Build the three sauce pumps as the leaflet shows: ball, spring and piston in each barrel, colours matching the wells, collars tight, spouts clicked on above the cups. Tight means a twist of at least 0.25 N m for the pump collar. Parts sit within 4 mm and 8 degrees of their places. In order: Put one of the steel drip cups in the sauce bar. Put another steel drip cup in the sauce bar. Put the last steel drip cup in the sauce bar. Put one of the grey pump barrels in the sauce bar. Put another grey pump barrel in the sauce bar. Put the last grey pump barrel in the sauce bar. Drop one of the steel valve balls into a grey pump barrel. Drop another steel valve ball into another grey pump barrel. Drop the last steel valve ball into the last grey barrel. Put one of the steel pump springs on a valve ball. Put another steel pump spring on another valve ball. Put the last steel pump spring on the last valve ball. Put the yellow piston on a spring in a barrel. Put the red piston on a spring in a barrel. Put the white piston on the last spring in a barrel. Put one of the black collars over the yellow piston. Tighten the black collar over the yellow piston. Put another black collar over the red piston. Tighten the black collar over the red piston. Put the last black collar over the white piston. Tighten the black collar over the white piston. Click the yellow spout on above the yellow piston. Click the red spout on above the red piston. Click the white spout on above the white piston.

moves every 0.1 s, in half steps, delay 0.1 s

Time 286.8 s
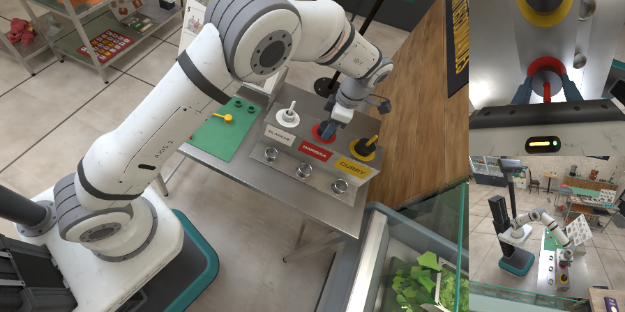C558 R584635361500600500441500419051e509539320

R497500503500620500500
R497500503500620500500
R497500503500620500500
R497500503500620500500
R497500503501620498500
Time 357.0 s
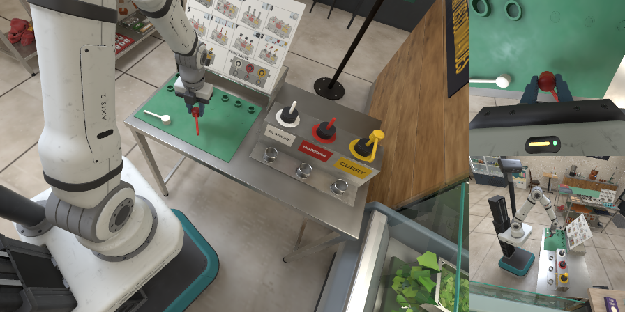C558 R484649383499600501595501470030e462518328

R609446435498520499500
R614448439498524499500
R616448444498524499500
R618450450498524499500
R622450456498526499500
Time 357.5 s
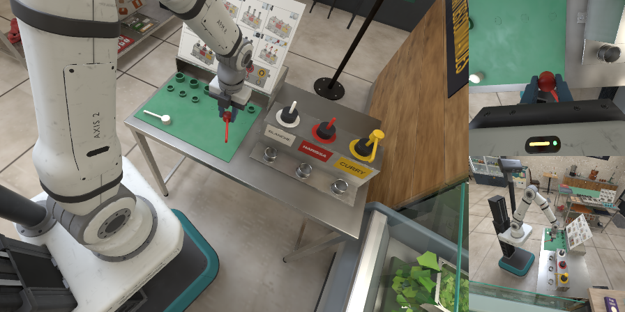C558 R512636368499600500588501452030e468514315

R625452461499526497500
R627452466499526497500
R628452473498524499500
R631454481498524499500
R632456486498524499500
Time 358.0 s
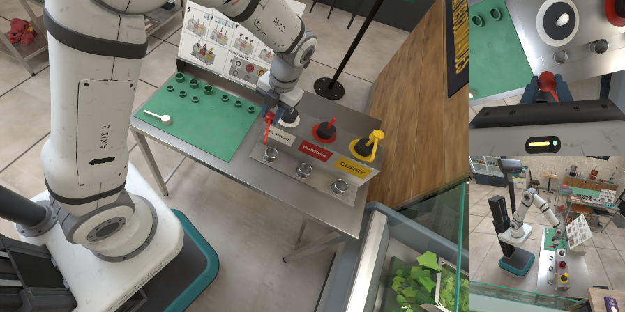C558 R544624361499600500576501435030e480517312

R632458490501524498500
R632460494501524498500
R627468501501520498500
R614476506498512499500
R588488506498506499500
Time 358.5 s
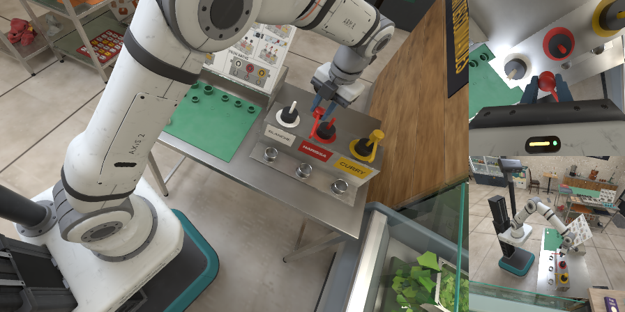C558 R576615360499600500563501422030e498528316

R560502506
R532508502501502498500
R513506501
hold
hold
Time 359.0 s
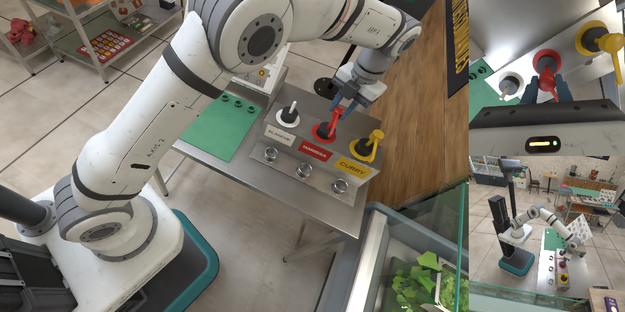C558 R584616361500600500562500421030e505534318

R500508500
R500516500500498500500
R500522500
R500522500
R500522500
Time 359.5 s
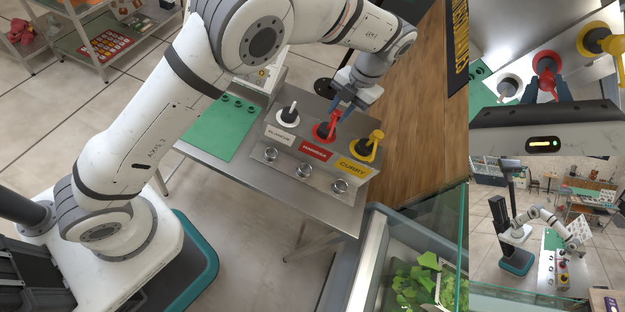C558 R584620361500600500562500422030e505535318

R500522500
R500520500
R500520500
R500522500
R500520500
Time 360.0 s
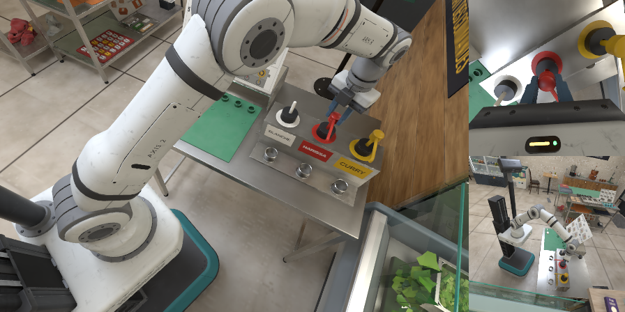C558 R584622361500600500562500422030e506535318

R500510500
R498502499
R498502499497500501500
hold
hold
R499502497499500502500
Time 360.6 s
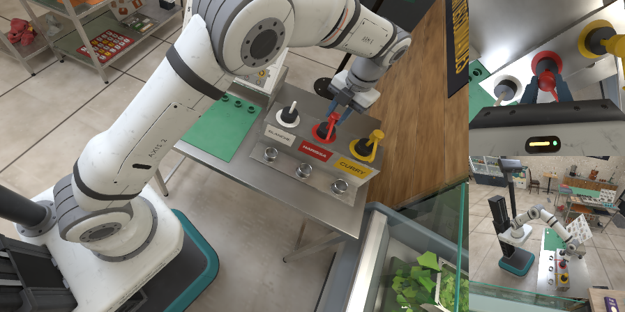C558 R584622361500600499562499422030e506535319

hold
hold
R500502500499500502514
hold
hold
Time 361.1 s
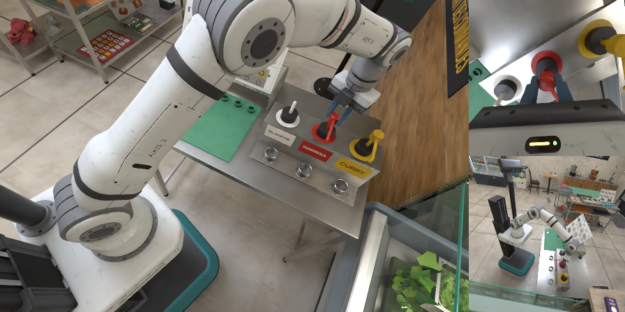C558 R584622361499600499562500422037e506536319

hold
R498486499
R500466500
R496450500
R486450503
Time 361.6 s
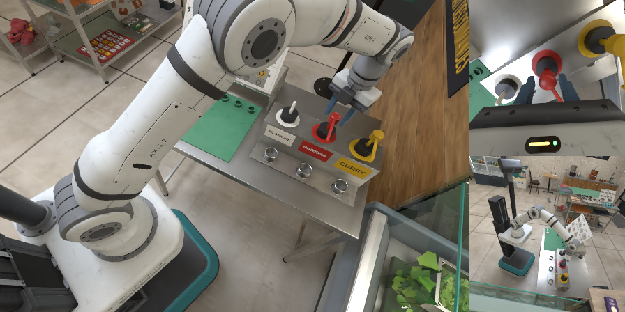C558 R584618361499600499562500422044e505534318

R463462506500502500503
R434478514
R403496520500506500500
R385514526500512500500
R376526526500516500500
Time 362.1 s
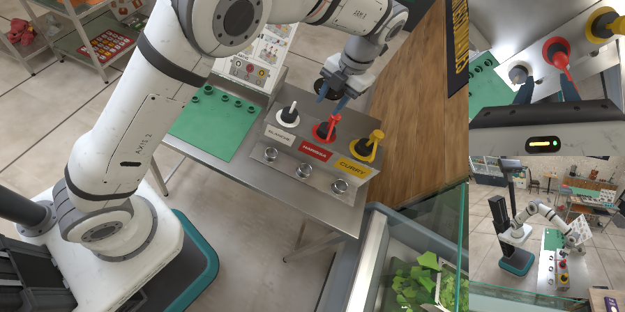C558 R569612364499600499560500420047e492524316

R374534526500518500500
R374538526500520500500
R376540526502520501500
R376542526502520501500
R377542525502520501500
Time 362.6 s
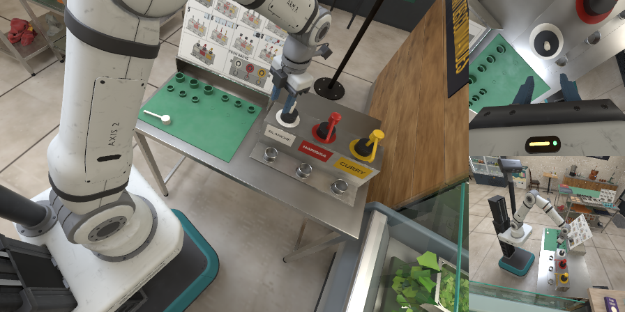C558 R538621370500600499546500411047e476517315

R377542525500522500500
R378542527500522500500
R378542527501520503500
R378544527501520503500
R379544525502520501500
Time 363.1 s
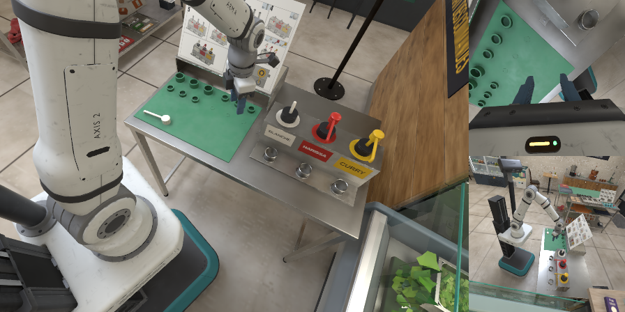C558 R507632377500600499529499404047e465514317

R376546526502520501500
R378546527502520501500
R379548525501520503500
R381550526499518502500
R381552526502516501500
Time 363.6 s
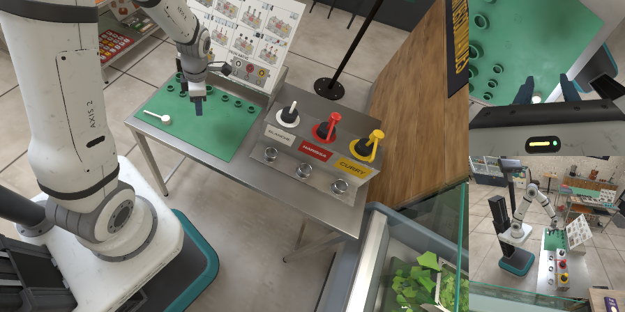C558 R476644383500600500511500401047e456515325

R388552525502512501500
R401552524501508503500
R425546519
R452540512
R475526507
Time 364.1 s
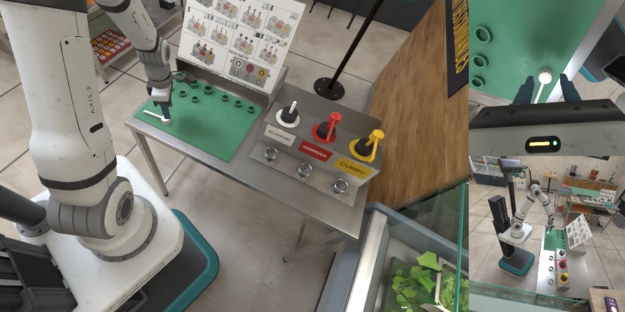C558 R452656387500600500503500400047e447520336

hold
R499502502
R500500500
hold
R500502500
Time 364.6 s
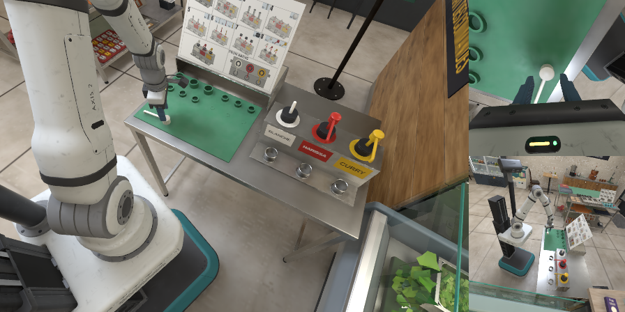C558 R450659388500600500504500400047e447521338

R500510500
R501522498
R500534500
R502538501
R500536500
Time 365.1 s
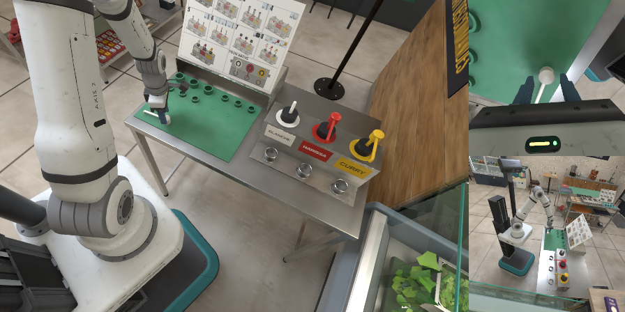C558 R450665388500600500504500400047e447524342

R500526500501500498460
R500514500501500498460
R500504500500500500460
R500500500500500500460
R500500500500500500467
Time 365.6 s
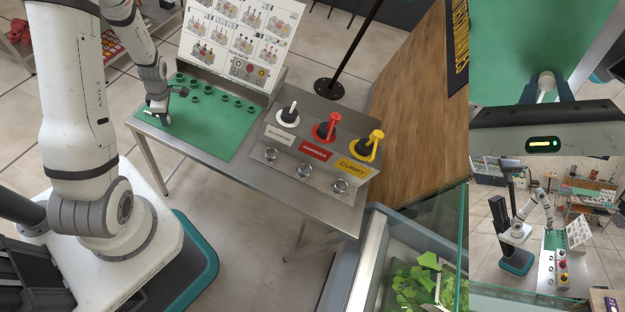C558 R450668388500600500504500400030e448526345

hold
R500496500
R500478500
R503456499
R519438497
R542430494500496500500
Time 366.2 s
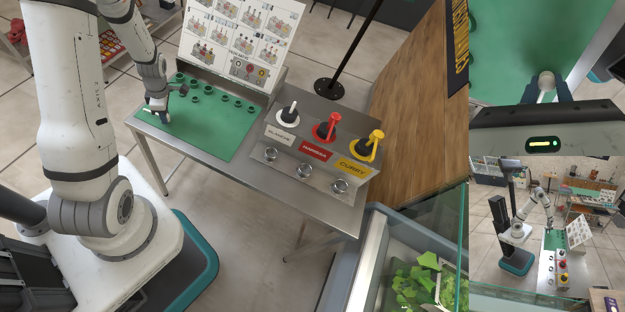C558 R450663388500600500504500400030e448522339

R574426490500486500500
R599426485498474499500
R617432484498460499500
R624438484498448499500
R626444483498440499500
